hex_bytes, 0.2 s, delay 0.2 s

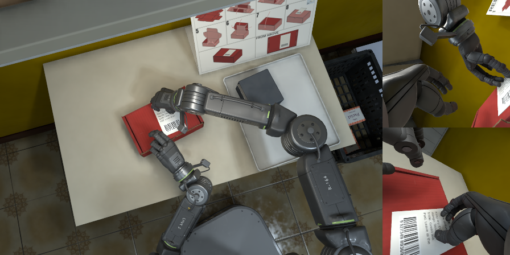R -86 964 263, -1 100 0, -94 -1 35, 26, tips 13 20 104, 20 59 106, 5 58 105, -8 34 56, -18 33 50. L -108 907 159, -71 44 55, 16 86 -48, 23, tips 12 -21 105, 20 -56 105, 5 -57 105, -8 -34 55, -18 -33 50. Base. Camera 1052, 0 98 21, 100 0 0

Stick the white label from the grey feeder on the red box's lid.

8A770C7E98007FB958AA18008008008008008008017E37ED8008008008008008007F27F97FD800800800B97800800800800800800800800800800800800800800800800800800
